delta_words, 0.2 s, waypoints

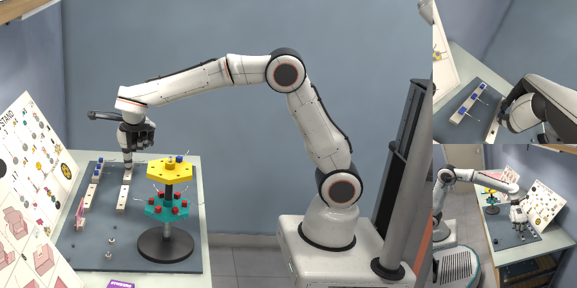R -222 665 1333, 0 100 3, -8 -3 100, 0, tips 21 52 177, 23 81 178, 9 62 99, -14 57 88, -30 57 79. Base. Camera 721, 4 40 92, 100 -9 0

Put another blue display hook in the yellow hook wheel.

R right 4 up 15 near 6 tipaway 0t501510497i501491497m500500496r500501496l500501497 B500500500
